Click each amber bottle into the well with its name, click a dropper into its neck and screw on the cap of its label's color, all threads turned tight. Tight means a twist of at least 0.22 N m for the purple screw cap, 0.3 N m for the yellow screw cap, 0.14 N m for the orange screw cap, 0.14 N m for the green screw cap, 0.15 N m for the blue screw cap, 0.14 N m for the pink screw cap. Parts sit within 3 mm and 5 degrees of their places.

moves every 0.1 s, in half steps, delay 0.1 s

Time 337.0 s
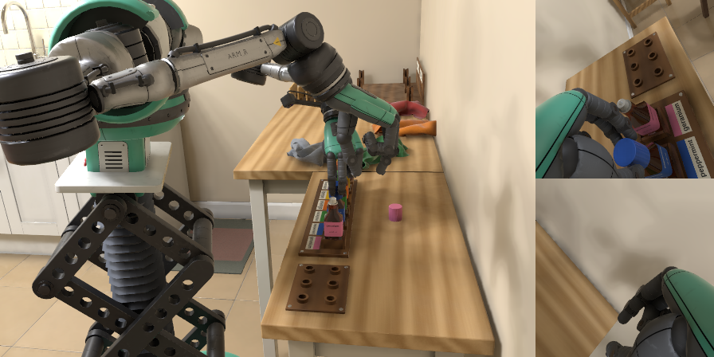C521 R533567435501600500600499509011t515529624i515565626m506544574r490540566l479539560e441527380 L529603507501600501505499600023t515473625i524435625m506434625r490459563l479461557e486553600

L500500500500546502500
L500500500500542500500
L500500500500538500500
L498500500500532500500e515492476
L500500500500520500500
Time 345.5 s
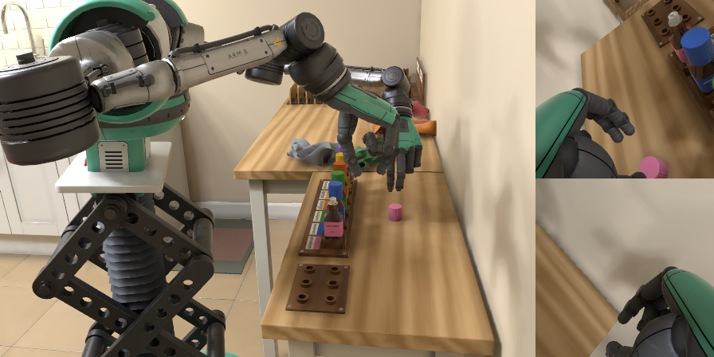C521 R533567435501600500600499509011t515529624i515565626m506544574r490540566l479539560e441527380 L562608519499600500504500600039t515480625i524426626m506426625r490460566l479461559e495550583

L504536500500478498500
L500518500500490498500
hold
hold
hold
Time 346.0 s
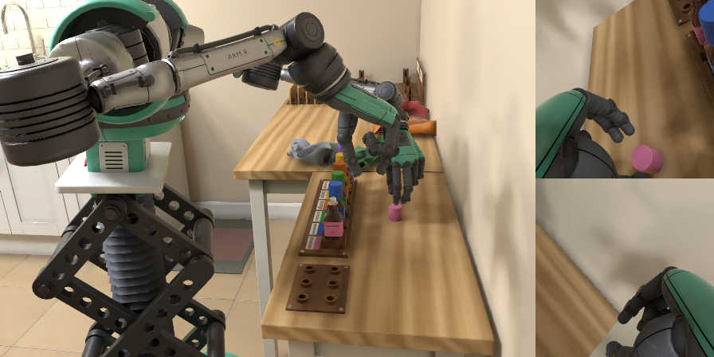C521 R533567435501600500600499509011t515529624i515565626m506544574r490540566l479539560e441527380 L564615520500600500490500600039t515480625i524426626m506426625r490460566l479461559e493553585

L498512500
L498524500
L498536498
L500536498
L500532500
L500522500
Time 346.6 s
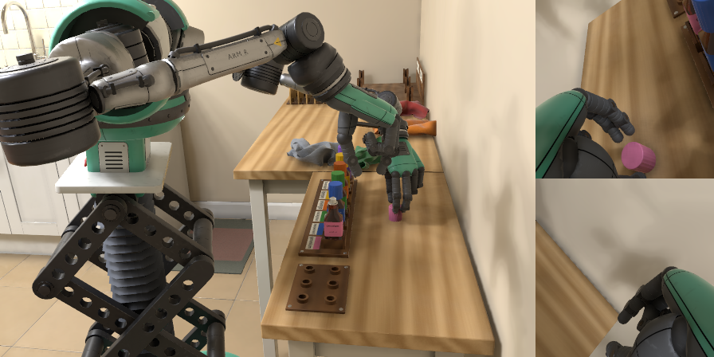C521 R533567435500600500600500509011t515529624i515565626m506544574r490540566l479539560e441527380 L563621519500600500490500600039t515480625i524426626m506426625r490460566l479461559e493556583

L500512500
hold
hold
Lt500495500i500504500m500503500
Lt500493500i500506500m500505500
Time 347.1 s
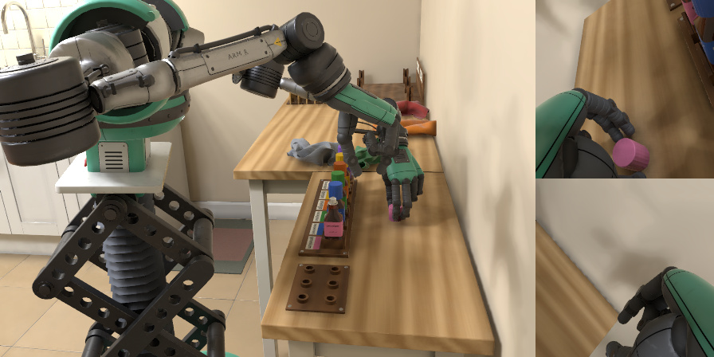C521 R533567435501600500600499509011t515529624i515565626m506544574r490540566l479539560e441527380 L563624519500600500490500600039t515480625i524426626m506426625r490460566l479461559e493557582

Li500507500m500505500
Lt500494500i500507500m500505500
Lt500494500i500507500m500505500
Lt500494499i500507499m500505500
Lt500499499i500501499m500505500
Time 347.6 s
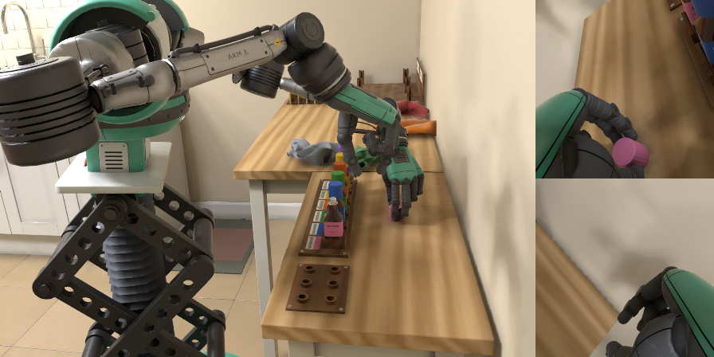C521 R533567435501600500600499509011t515529624i515565626m506544574r490540566l479539560e441527380 L563624519500600500490500600024t515473625i524435626m506433625r490460566l479461559e493557582

Lt501493498i499504498m500501499
Lt501490498i499505499m500501499r500500497l500500498
Lt501491498
Lr500500497l500500497
Lm500503499r500500497
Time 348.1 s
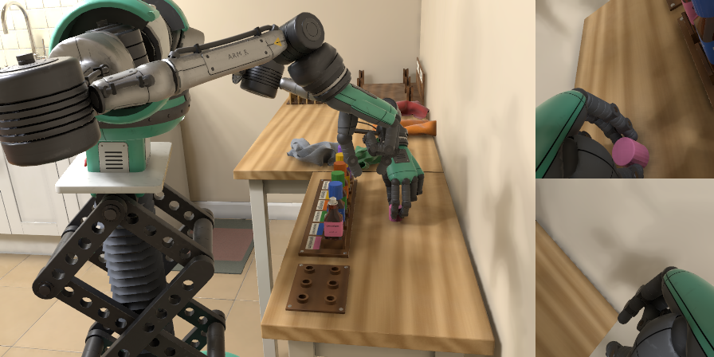C521 R533567435500600500600500509011t515529624i515565626m506544574r490540566l479539560e441527380 L564624519500600500490500600022t515472625i524435626m506433625r490460563l479461557e493557582

Ll500499498
hold
L500490500500498500500r500499498l500499498
L500474500500494500500
L498452498500484500500
L492434494500468500500e493468554
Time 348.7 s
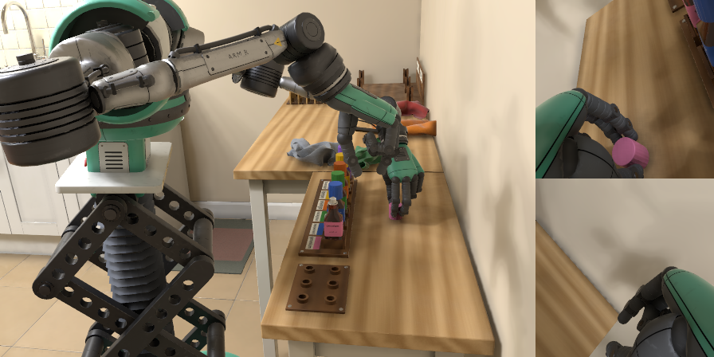C521 R533567435500600500600500509011t515529624i515565626m506544574r490540566l479539560e441527380 L564622519500600500489500599022t515472625i524435626m506434625r490459560l478459554e492556583

L480422488502452500500
L466416477500440500500
L451422465500432502500e487464554
L443432457498430502500e491474534
L437444453500428502500
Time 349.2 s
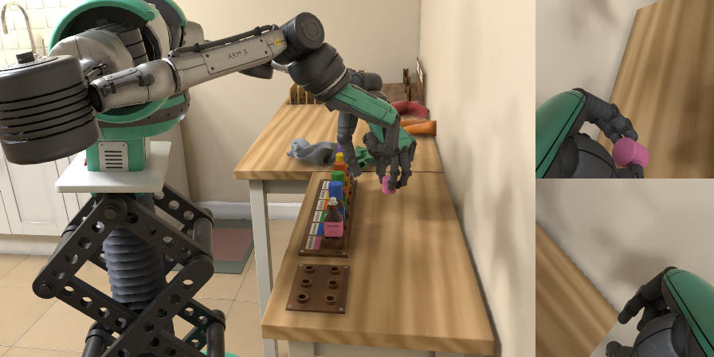C521 R533567435500600500600500509011t515529624i515565626m506544574r490540566l479539560e441527380 L558604515501600501450500586022t515472625i524435626m506434625r490459559l478459554e490547598

L433452447500426500500
L425464442500422500500
L419474438500422500500
L417482438500426500500
L425494444500438500500e528518415
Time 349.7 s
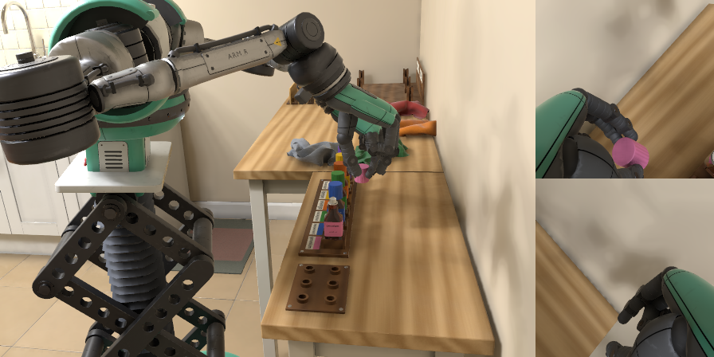C521 R533567435500600500600500509011t515529624i515565626m506544574r490540566l479539560e441526380 L540593502500600500408500539022t515472625i524435626m506434625r490459559l478459554e492547594

L437504451502450500500e522516420
L455512465502464502500e515516436
L470514479502478502500
L484512490502490502500
hold
